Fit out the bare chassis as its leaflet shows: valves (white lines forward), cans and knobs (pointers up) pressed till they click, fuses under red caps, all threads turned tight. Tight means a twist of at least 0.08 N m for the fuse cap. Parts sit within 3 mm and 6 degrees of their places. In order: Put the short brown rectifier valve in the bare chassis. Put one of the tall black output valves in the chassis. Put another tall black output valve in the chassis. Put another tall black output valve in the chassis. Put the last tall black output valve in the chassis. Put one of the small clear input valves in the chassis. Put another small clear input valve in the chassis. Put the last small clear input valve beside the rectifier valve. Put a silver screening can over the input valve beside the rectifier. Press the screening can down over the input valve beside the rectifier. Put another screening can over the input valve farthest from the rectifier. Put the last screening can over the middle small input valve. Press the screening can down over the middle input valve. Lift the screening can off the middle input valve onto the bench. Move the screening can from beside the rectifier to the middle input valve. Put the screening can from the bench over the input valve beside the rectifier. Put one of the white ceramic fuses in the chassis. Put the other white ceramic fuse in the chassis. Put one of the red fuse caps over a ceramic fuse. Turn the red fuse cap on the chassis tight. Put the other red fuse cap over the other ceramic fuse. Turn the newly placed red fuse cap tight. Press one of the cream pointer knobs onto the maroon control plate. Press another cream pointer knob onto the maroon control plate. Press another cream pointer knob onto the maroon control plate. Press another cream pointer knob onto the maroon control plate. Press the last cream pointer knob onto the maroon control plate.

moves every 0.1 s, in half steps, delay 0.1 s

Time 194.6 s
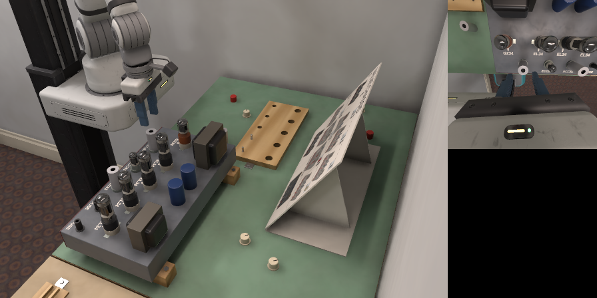C539 R444652474501600500467501406041e414523525

R500504500
hold
hold
hold
R500516500
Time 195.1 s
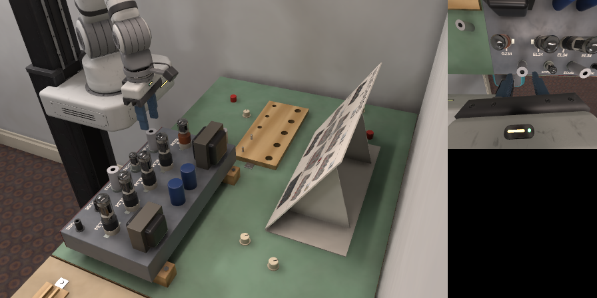C539 R444654474500600500467500406041e414524525

R500532500
R500550500
R498558501
R498550501
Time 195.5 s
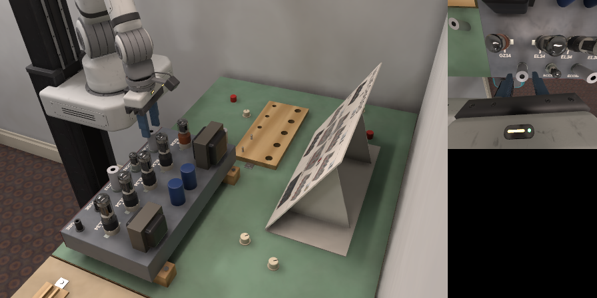C539 R444663474500600500467500406041e419526517

R500532500
R500514500
R500504500499500498500
hold
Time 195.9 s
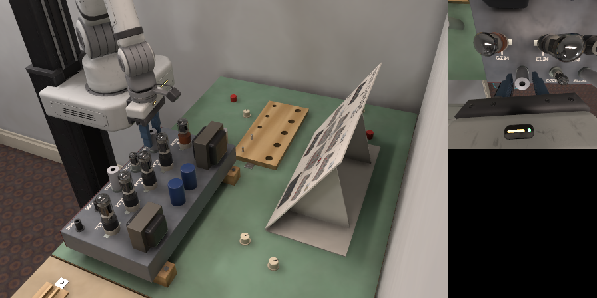C539 R444667474501600500467500406041e421528512

R500498500500500500460
hold
hold
hold
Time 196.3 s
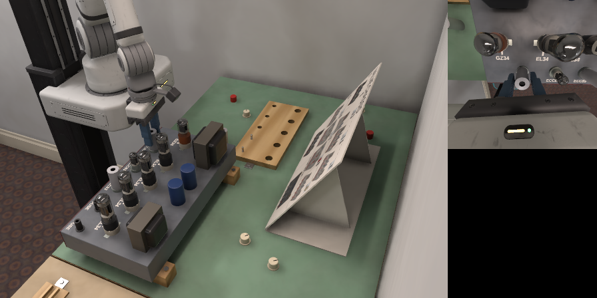C539 R444667474501600500467500406027e421528513

hold
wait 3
R500496500
R500494500
R500494500
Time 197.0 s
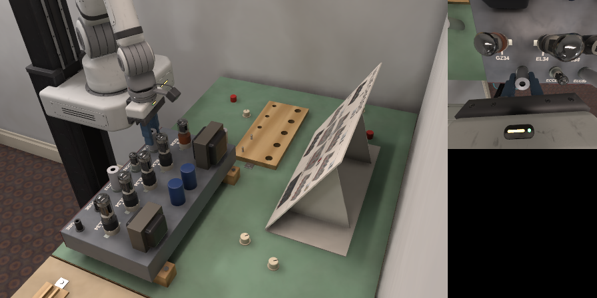C539 R444667474501600500467500406027e421527513

hold
hold
hold
R500484500
